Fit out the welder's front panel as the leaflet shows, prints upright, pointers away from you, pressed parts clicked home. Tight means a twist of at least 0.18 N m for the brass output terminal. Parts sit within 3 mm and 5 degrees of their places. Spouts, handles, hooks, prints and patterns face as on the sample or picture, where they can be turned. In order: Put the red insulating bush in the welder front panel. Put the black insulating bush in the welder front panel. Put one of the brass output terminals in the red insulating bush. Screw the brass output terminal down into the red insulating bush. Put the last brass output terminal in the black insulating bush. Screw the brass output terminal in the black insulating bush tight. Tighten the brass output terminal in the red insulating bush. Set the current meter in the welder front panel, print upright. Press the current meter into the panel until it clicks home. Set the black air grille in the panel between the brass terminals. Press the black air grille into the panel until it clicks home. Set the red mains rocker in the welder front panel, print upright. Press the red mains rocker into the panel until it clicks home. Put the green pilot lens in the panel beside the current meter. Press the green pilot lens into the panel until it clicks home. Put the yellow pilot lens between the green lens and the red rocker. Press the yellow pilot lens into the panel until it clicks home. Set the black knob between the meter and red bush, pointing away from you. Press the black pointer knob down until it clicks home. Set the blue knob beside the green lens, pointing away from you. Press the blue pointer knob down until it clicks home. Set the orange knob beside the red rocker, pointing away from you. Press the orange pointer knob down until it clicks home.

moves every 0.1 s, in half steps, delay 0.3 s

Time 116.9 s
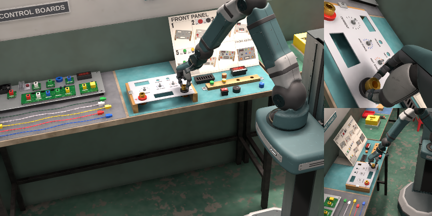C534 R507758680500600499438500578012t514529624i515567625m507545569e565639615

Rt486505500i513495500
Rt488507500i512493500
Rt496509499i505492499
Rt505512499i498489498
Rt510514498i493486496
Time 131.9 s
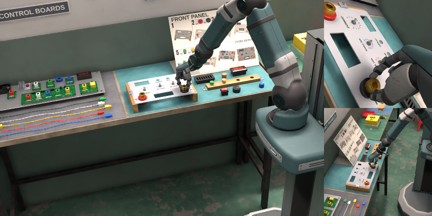C534 R507758680500600499438500578007t508532624i522564625m507545569e565640615

Rt502500499i497500499
Rt500497500i499503500
Rt500496500i500504500
Rt497497500i504502500
Rt491500500i509500500
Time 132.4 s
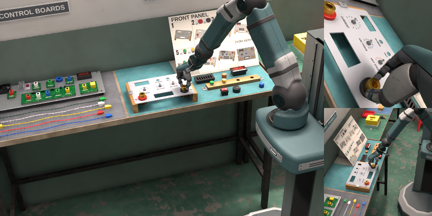C534 R507758680500600499438500578012t514529624i515567625m507545569e565640615

Rt486504500i513496500
Rt487507500i512493500
Rt494508499i506492499
Rt503511499i499490498
Rt510514498i494487497
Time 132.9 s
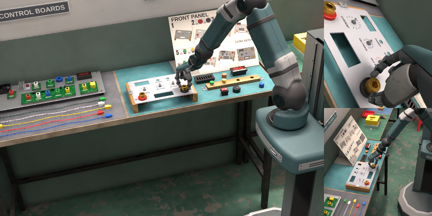C534 R507758680500600499438500578010t501530625i528566626m507545569e565640615

Rt510513498i493487496
Rt511509499i494490497
Rt512509499
Rt512509498i495490496
Rt512510497i495490496
